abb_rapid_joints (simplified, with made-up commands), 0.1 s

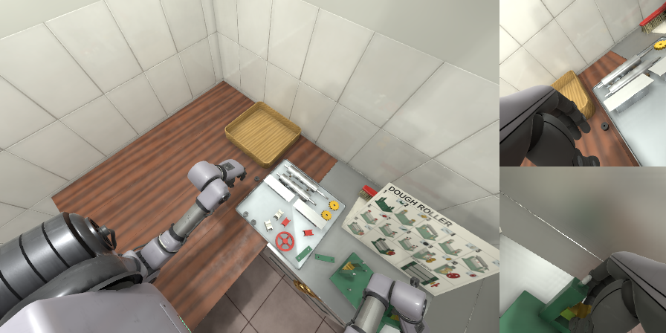R joints 15 8 60 -31 -82 102, 449 -455 84, -2 -2 -100, -14 -99 2, 18, tips 15 31 124, 22 63 125, 5 64 125, -13 76 122, -34 77 109. L joints -15 6 125 4 -74 4, 390 290 217, 0 0 -100, -100 0 0, 31, tips 15 -24 125, 23 -70 126, 5 -70 125, -13 -70 121, -33 -71 109. Torso joints 746. Base. Head 43 63. Camera 206 43 939, 33 31 -89, 68 -73 0
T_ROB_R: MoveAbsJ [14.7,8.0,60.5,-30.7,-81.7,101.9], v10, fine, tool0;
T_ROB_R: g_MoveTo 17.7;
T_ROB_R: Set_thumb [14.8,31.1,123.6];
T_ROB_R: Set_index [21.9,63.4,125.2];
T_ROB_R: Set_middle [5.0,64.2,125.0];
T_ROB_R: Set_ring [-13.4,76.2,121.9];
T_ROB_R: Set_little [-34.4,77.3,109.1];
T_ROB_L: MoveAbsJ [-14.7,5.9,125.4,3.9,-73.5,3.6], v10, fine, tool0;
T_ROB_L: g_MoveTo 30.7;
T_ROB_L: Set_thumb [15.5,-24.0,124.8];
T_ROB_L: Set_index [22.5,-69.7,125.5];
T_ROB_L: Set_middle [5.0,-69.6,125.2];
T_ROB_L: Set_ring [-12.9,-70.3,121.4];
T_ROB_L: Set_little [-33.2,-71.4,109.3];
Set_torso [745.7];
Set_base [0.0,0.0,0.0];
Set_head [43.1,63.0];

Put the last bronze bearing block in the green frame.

T_ROB_R: MoveAbsJ [15.6,7.7,55.6,-31.4,-78.3,104.1], v200, fine, tool0;
T_ROB_R: g_MoveTo 2.7;
T_ROB_R: Set_thumb [18.7,56.8,113.7];
T_ROB_R: Set_index [20.9,47.6,119.3];
T_ROB_R: Set_middle [5.0,55.2,120.9];
T_ROB_R: Set_ring [-13.6,76.4,121.9];
T_ROB_R: Set_little [-34.0,77.6,109.1];
T_ROB_L: Set_thumb [15.6,-24.0,124.8];
T_ROB_L: Set_index [22.1,-69.8,125.5];
T_ROB_L: Set_middle [5.0,-69.7,125.2];
T_ROB_L: Set_ring [-12.9,-70.2,121.4];
T_ROB_L: Set_little [-32.8,-71.3,109.3];
Set_base [-0.1,0.2,0.0];
